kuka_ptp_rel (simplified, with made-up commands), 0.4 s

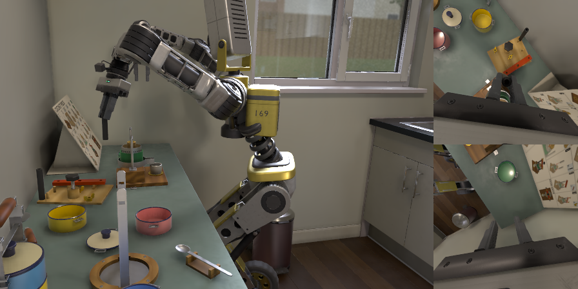R joints 128 39 -103 81 -63 105 -54, 460 -220 343, 0 0 -100, 99 13 0, 36. L joints 130 36 -115 107 -79 95 124, 437 206 254, 19 34 -92, 87 -49 0, 17. Torso joints 239. Base. Camera -85 1312 465, 13 -96 -25, -99 -14 3

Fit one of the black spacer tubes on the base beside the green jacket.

R: PTP_REL {A1 -0.03, A2 -0.07, A3 0.00, A4 -0.13, A5 0.00, A6 0.03, A7 -0.06}
L: PTP_REL {A1 5.68, A2 -2.97, A3 5.27, A4 7.94, A5 8.29, A6 2.13, A7 6.43}
L: GRIP(11.2)
